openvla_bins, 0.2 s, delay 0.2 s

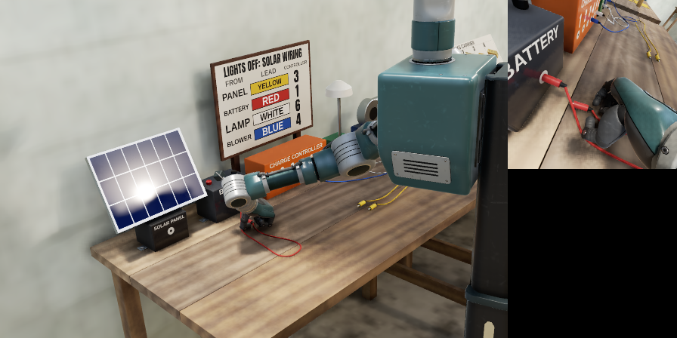R -1 172 1650, -14 78 61, 78 -29 55, 12, tips 18 28 106, 17 66 108, 6 43 74, -10 40 66, -22 39 60. Base. Camera 770, -8 -92 -37

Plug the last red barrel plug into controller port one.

125 124 133 128 123 126 32 128 128 128 128 129 128 128 128 128 128 128 128 128 128 128 128 128 128
